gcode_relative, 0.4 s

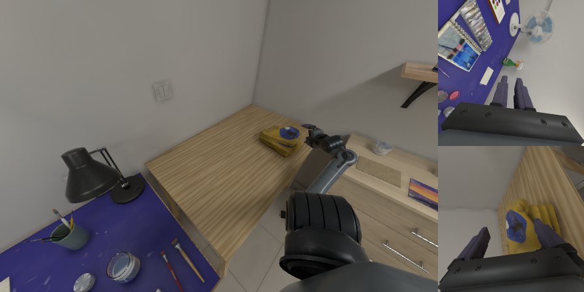R -92 -900 161, 28 -87 -40, -42 26 -87, 94. L 543 321 306, 89 20 -41, 40 9 91, 18. Base. Head -72 42. Camera 186 -80 689, 23 -71 -67, -95 -31 0

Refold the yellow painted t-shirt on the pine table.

T1 G91 G1 X-18.3 Y-9.8 Z-20.1 A-0.9 B-8.6 C-0.8 S94.0
